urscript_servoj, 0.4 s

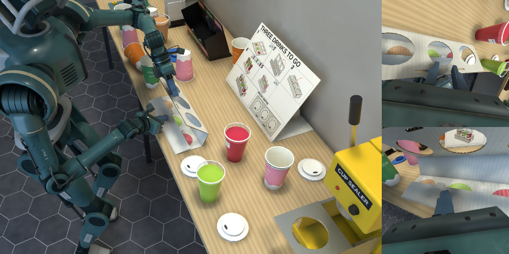R joints 2 12 -40 109 -154 38 -17, 411 69 871, 55 73 -41, 80 -60 1, 0. L joints 67 41 -69 119 -116 79 97, 452 77 1002, 33 -31 -89, 34 -84 42, 30. Torso joints 437. Base. Camera 578 -1022 1927, -4 70 -71, 100 5 0
servoj([0.0416, 0.2130, -0.6993, 1.9050, -2.6853, 0.6659, -0.2932]) # right
rq_move(255) # right
servoj([1.1708, 0.7112, -1.2007, 2.0689, -2.0247, 1.3843, 1.6948]) # left
rq_move(185) # left
set_torso([0.437])
set_base([0.000, 0.000, 0.0000])

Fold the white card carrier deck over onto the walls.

servoj([0.0438, 0.2085, -0.7025, 1.8751, -2.6929, 0.6874, -0.2911]) # right
servoj([1.1580, 0.7078, -1.2112, 2.0885, -2.0529, 1.3804, 1.7162]) # left
set_torso([0.436])
